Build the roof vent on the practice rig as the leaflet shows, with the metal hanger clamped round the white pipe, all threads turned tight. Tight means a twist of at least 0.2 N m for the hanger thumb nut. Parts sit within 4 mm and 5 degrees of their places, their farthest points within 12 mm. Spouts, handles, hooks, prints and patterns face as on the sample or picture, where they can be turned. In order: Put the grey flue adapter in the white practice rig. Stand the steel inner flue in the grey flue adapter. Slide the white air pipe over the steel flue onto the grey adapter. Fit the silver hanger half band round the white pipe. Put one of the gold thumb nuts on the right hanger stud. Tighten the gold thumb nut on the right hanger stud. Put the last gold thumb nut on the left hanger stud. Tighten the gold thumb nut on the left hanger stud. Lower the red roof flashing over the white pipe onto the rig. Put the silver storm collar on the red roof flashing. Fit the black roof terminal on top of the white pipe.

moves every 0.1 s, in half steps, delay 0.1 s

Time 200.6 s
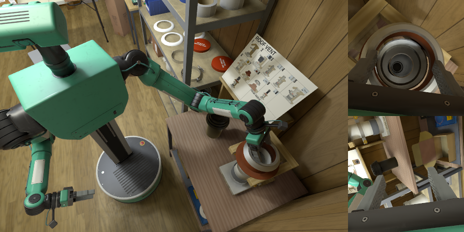C557 R403725286587543525458590491068e318716356 L593679319544582463438498421089e530695398

L496496502500500500490
L498498500500500498490
L498498500500500498489
hold
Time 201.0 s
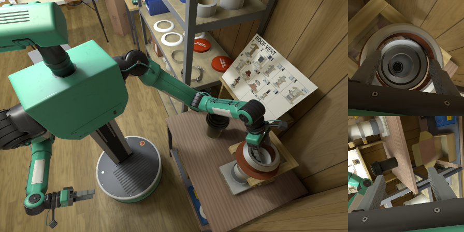C557 R403725286587543525458590491068e318716356 L593679319545582463438498421069e530695398

hold
L496494502
L494476504
L492456504500500498500
L488450504500502486500
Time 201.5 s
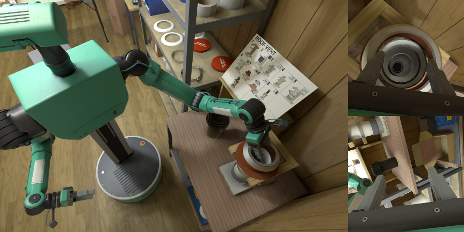C557 R403725286587543525458590491068e318716356 L593676320545581463438498421068e530694398

L478458502500502470503
L454478498500504448500
L432496496506504432507
L414518495516500426500
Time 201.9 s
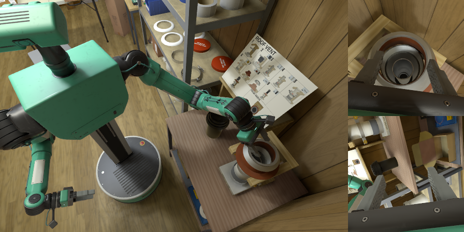C557 R403726286587543525458590491068e318716356 L586670320565566463439517423078e530695403

L408536495528496428506
L410554499540490434500
L418562505548486440506
L428570508556484450500
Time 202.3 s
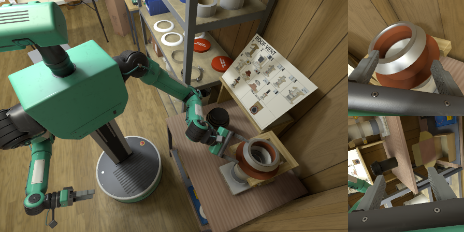C557 R403725286587543525458590491068e318716356 L568679319592533478462561430090e523702413

L436574516564480458505
L446578526568480468500e468528488
L458578536572482478506e438550498
L472578548576482492500e414562513
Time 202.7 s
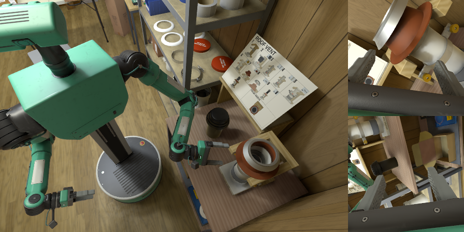C557 R403725285587543525458590491068e318716356 L555695323599510501491593465101e517708411

L482578558576482502509e404560521
L490574568576482510500e402552529
L492572576576484518500e398546533
L493568584574484524500e396540533
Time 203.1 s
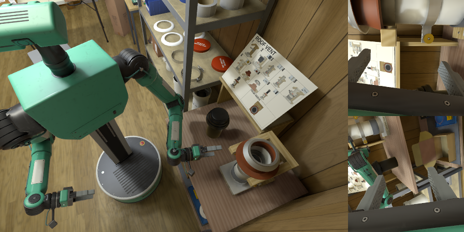C557 R402726286587543525458590491068e318716356 L552712335598508519488597520110e498720416

L491564590572484526500e404528535
L489562596572484528500e416518535
L489558598572484532500e422514533
L489558598570484536500e424510526
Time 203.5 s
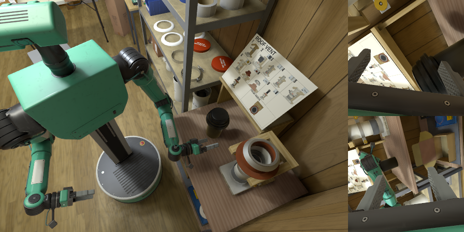C557 R402725286587543525458590491068e318716356 L550726355592513536466569563110e478726424

L489556596568484536500e430506522
L489550590562486534500e446502518
L491544580556486532500e456502512
L494532558542490526500e460504502
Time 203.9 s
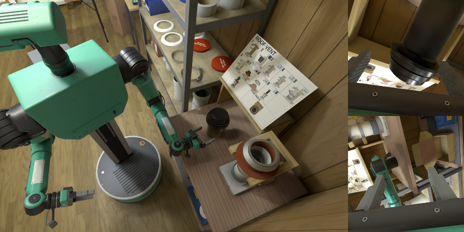C557 R402726286587543525458590491068e318716356 L548737374584515553445522581110e463727429

L496520536526492518500e474502498
L496508518512496510500e490500500
hold
L500498502500500500500
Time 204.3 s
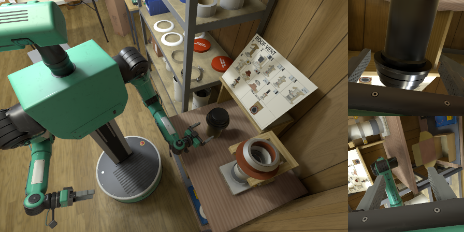C557 R402725286587543525458590491068e318716356 L547741381579515559440501580110e458728430

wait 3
L500500500
L502500500
hold
hold
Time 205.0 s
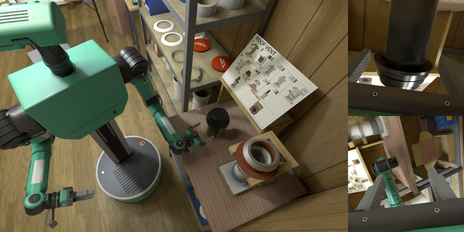C557 R402725286587543525458590491068e318716356 L548741381579515559440501580110e458728430

hold
L514502514
L532506528
L546508538
L550510542
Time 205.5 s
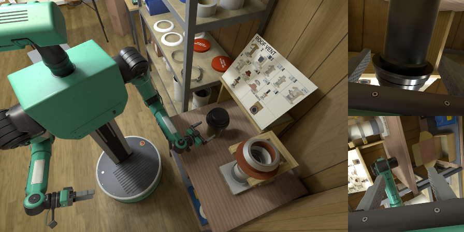C557 R402726285587543525458590491068e318716356 L551742384579515559440501580110e460727431

L550510540
L546508536
L538506528
L528504522
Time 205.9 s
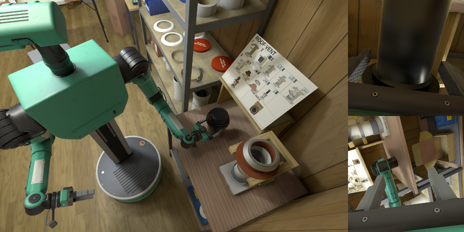C557 R403725286587543525458590491068e318716356 L562744392579515559440501580110e465725435

L520502518
L518500514
L510500508
hold
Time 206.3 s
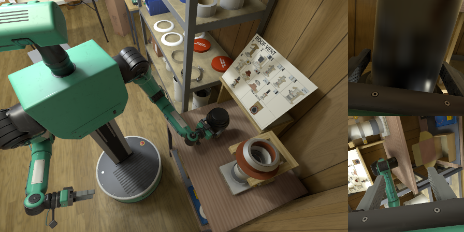C557 R403725286587543525458590491068e318716356 L567745396579515559440501580110e467724437

hold
L498498500500500500460
L498498500500500500460
L498498502500500500460
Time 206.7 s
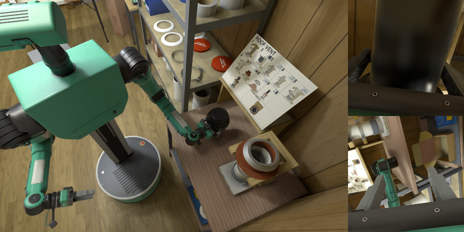C557 R403725286587543525458590491068e318716356 L567745396579515559440501580104e467724437

L498498500500500500490
L500496500500500500490
L500490500500500500490
L500482500
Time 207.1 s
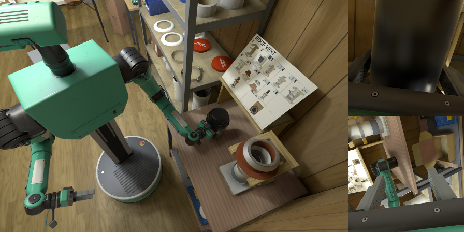C557 R403725286587543525458590491068e318716356 L567745396579515559440501580100e467724437

L498476502
L498474502
L498474500
L498478500
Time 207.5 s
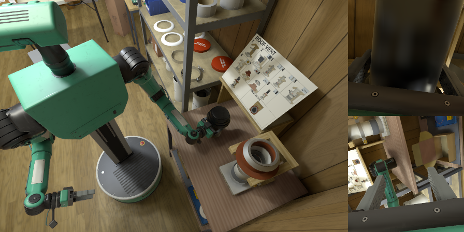C557 R403725286587543525458590491068e318716356 L568741396579515559440501580100e468724438

hold
hold
L498496500
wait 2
L502476492
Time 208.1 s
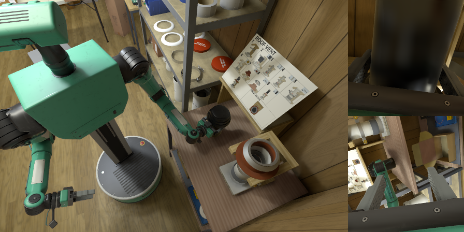C557 R403725286587543525458590491068e318716356 L567739396579515559440501580100e468724438

L506454482502502498500
L510426470502504498500
L512410464502504498500
L516398460502504498500
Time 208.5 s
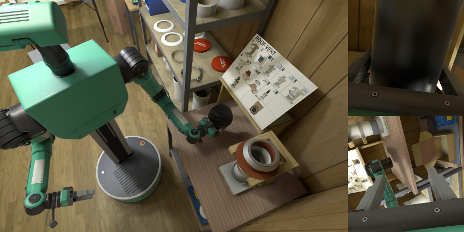C557 R403725286587543525458590491068e318716356 L569731393580514558441500581100e470724436

L516396458502506498500
L518396456500506498500e552496470
L518396458500506498500
L518394460502506496500
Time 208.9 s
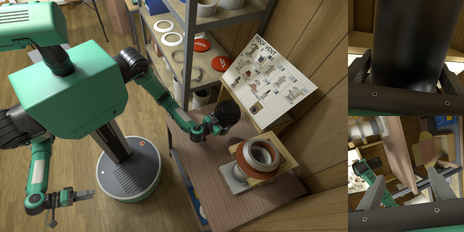C557 R403725286587543525458590491068e318716356 L573710384582514555444500583100e480724430

L518394460502506496500
L520394458502506496500
L522396458502506496500
L522396458502506496500
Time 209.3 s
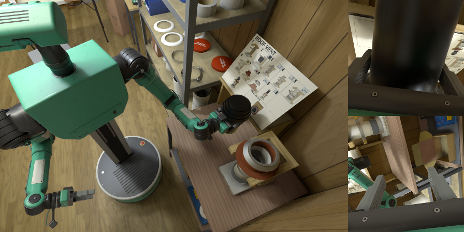C557 R403725286587543525458590491068e318716356 L577688375585512552448500585100e492722421

L520396458502506496500
L520396456500508496500e550478426
L522398454502508496500e537480412
L522400448502506498500
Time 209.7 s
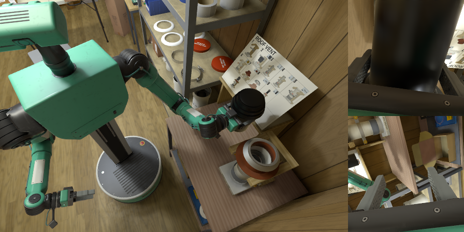C557 R403725286587543525458590491068e318716356 L582667366587510548452500588100e504717407

L522406442502506498500
L522416432500508498500
L523430420498508500500
L523450408498508502500
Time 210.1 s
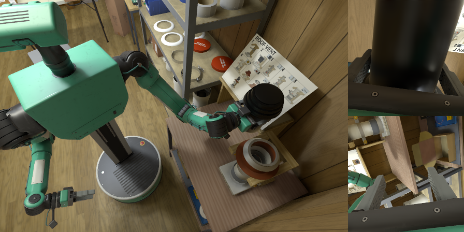C557 R403725286587543525458590491068e318716356 L588648353590509544456499590100e514709389

L523470398496508502500
L521494398496508502500
L517510406496506504500
L510518428496504504500
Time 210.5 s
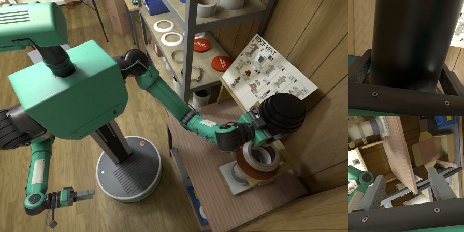C557 R403726285587543525458590491068e318716356 L594641332591512539461500592100e518701372

L504516454496504502500
L500510480
hold
L498498502500500500500
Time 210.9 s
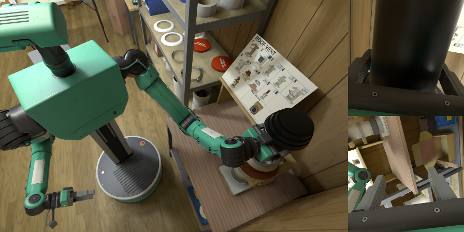C557 R403726285587543525458590491068e318716356 L596645321592515536463501593100e517698365

hold
L498500500
L496510502
L494520504502500500500
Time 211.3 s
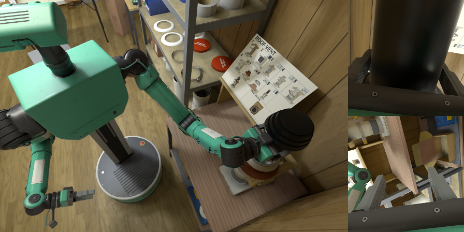C557 R403725286587543525458590491068e318716356 L596645321592515536463501593100e517699365

L494522504
L496518502
L498516500
L498516500
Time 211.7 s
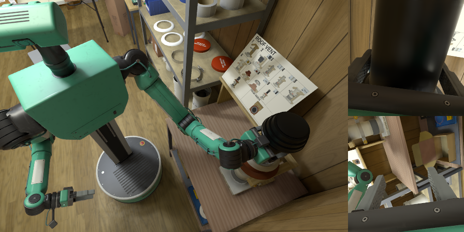C557 R403725286587543525458590491068e318716356 L595650321592515537463500593100e515701367

L498508502500500500500
hold
hold
hold
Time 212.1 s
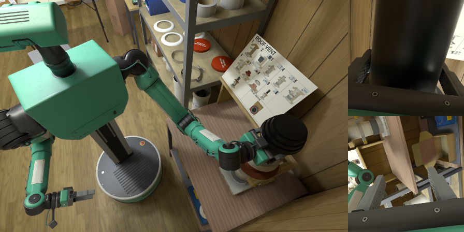C557 R403725286587543525458590491068e318716356 L596653321592515537463500593100e514702367

hold
hold
L496494502
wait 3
L496510502
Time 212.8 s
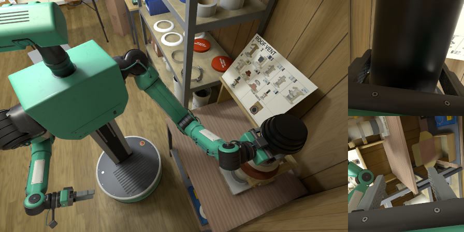C557 R403725286587543525458590491068e318716356 L595653321592515537463500593100e514702367

L498524502
L498532502
L498532502
L498532502
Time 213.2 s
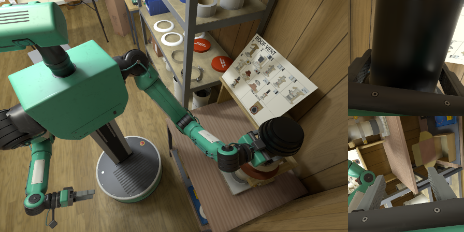C557 R403725286587543525458590491068e318716356 L595658321592515537463500593100e513704369

L498532502
L498534502
L496538502
L496540502
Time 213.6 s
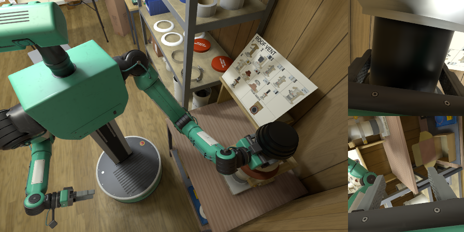C557 R403725286587543525458590491068e318716356 L596666321592515537463500593100e511707372

L498536502
L498524502
L496514502
L496504502
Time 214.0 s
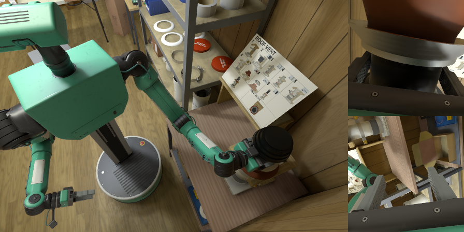C557 R403725286587543525458590491068e318716356 L596674321592515537463500593100e508710374

hold
L498500500502500502500
hold
L498498502500500500500
